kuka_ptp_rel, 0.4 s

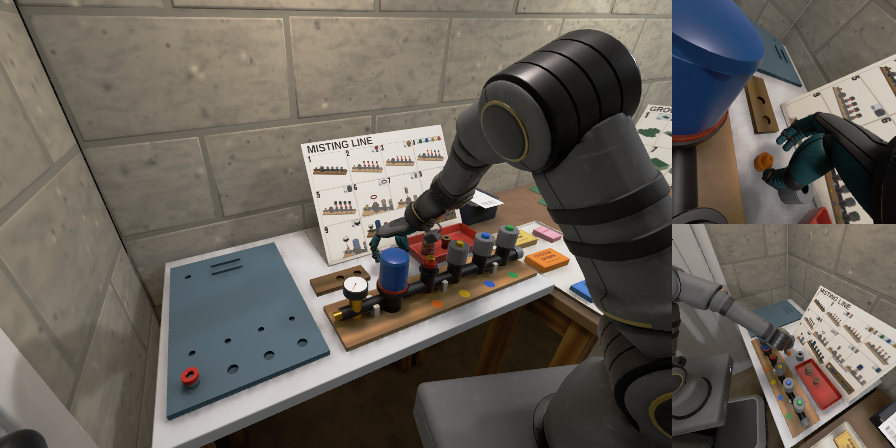R joints -56 32 -54 117 85 49 -107, 466 152 865, 0 0 -100, 57 82 0, 36, tips 13 15 104, 20 63 105, 5 64 105. Torso joints 506. Camera -81 320 1283, 86 -8 -50, -11 -99 -3

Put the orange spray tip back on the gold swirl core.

PTP_REL {A1 2.81, A2 3.35, A3 3.50, A4 0.39, A5 5.28, A6 -0.44, A7 -4.90}
GRIP(35.7)
SET_thumb({thumb_x 0.0, thumb_y 1.1, thumb_z 0.0})
SET_index({index_x 0.2, index_y -1.9, index_z 0.0})
SET_middle({middle_x 0.0, middle_y -1.5, middle_z 0.0})
